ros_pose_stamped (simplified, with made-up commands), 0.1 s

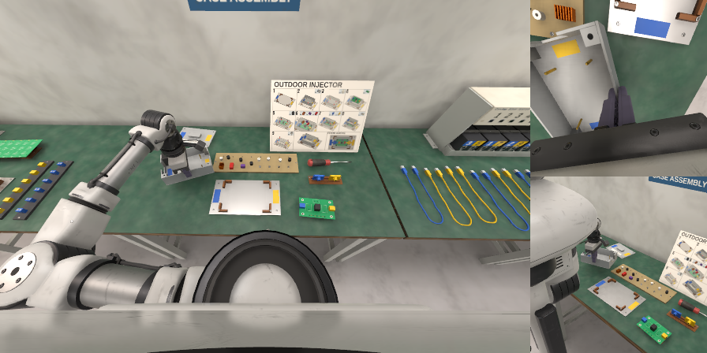R 631 288 96, 0 1 -100, -94 -35 0, 2. Base. Head 0 55. Camera 242 0 629, 57 0 -82, 0 -100 0
pose: {position: {x: 0.6311, y: 0.2876, z: 0.0964}, orientation: {x: -0.822, y: 0.569, z: 0.004, w: 0.003}}
gripper: {position: 0.0023}
base: {forward: 0.0000, left: 0.0000, turn_left: 0.000}
head: {pan: 0.001, tilt: 0.960}

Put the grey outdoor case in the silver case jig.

pose: {position: {x: 0.6081, y: 0.2377, z: 0.0964}, orientation: {x: -0.794, y: 0.608, z: 0.001, w: -0.001}}
gripper: {position: 0.0001}
base: {forward: 0.0000, left: -0.0001, turn_left: 0.000}
head: {pan: -0.001, tilt: 0.959}
